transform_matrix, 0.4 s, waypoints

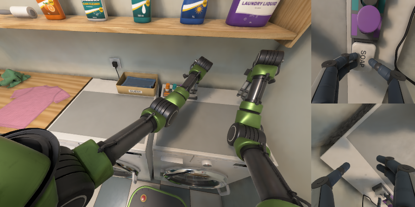R 747 -341 139, 0 0 -100, -90 43 0, 62, tips 0 -40 145, 12 39 146, -12 39 146. L 785 -61 58, -1 0 -100, 99 13 -1, 24, tips 0 21 145, 12 -20 146, -12 -20 147. Base. Camera 112 20 583, 66 19 -73, 27 -96 0
right matrix: -0.431 -0.902 -0.004 0.747 -0.902 0.431 -0.001 -0.341 0.002 0.003 -1.000 0.139; gripper: 0.062; thumb: 0.000 -0.040 0.145; index: 0.012 0.039 0.146; middle: -0.012 0.039 0.146
left matrix: -0.131 0.991 -0.014 0.785 0.991 0.131 -0.002 -0.061 0.000 -0.014 -1.000 0.058; gripper: 0.024; thumb: 0.000 0.021 0.145; index: 0.012 -0.020 0.146; middle: -0.012 -0.020 0.147
base: 0.000 0.000 0.000

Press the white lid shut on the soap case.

right matrix: -0.431 -0.902 -0.003 0.748 -0.902 0.431 -0.004 -0.341 0.005 0.001 -1.000 0.139; index: 0.012 0.038 0.147; middle: -0.012 0.038 0.146
left matrix: -0.131 0.991 -0.031 0.784 0.991 0.131 0.002 -0.061 0.006 -0.031 -1.000 0.045; gripper: 0.025; thumb: 0.000 0.022 0.145; middle: -0.012 -0.020 0.146
base: 0.000 0.000 -0.001
